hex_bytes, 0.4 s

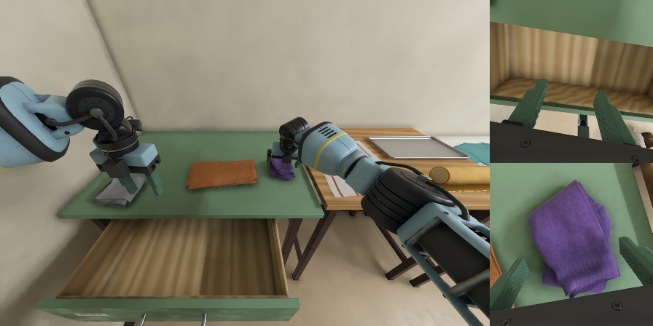R 161 433 548, 2 93 37, 99 2 -10, 110. L -248 301 279, 0 100 0, 100 0 -8, 56. Base. Head 0 38. Camera 1323, 0 62 79, 100 0 0

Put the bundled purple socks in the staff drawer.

81B8259928048078000098008008008008008007C8800800800800800
